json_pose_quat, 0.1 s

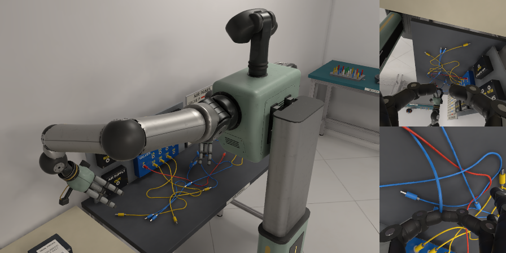R 451 -172 98, 5 23 -97, -78 61 10, 0, tips 0 -9 129, 23 77 145, 0 4 131, -23 78 145. L 348 497 332, 8 -55 -83, 99 15 -1, 16, tips 0 18 129, 23 -101 130, 0 -16 131, -23 -103 129. Base. Camera -527 971 1077, 60 -65 -47, -74 -67 -2
{"right": {"position": [0.451, -0.172, 0.098], "rotation": [0.072, -0.430, 0.895, 0.093], "gripper": 0.000, "thumb": [0.000, -0.009, 0.129], "index": [0.023, 0.077, 0.145], "middle": [0.000, 0.004, 0.131], "ring": [-0.023, 0.078, 0.145]}, "left": {"position": [0.348, 0.497, 0.332], "rotation": [0.219, 0.622, 0.726, -0.193], "gripper": 0.016, "thumb": [0.000, 0.018, 0.129], "index": [0.023, -0.101, 0.130], "middle": [0.000, -0.016, 0.131], "ring": [-0.023, -0.103, 0.129]}, "base": [0.000, 0.000, 0.000]}

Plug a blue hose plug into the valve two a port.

{"right": {"position": [0.460, -0.191, 0.105], "rotation": [0.081, -0.315, 0.942, 0.086], "thumb": [0.000, 0.001, 0.122], "middle": [0.000, -0.011, 0.121]}, "left": {"index": [0.023, -0.103, 0.129], "ring": [-0.023, -0.102, 0.129]}}
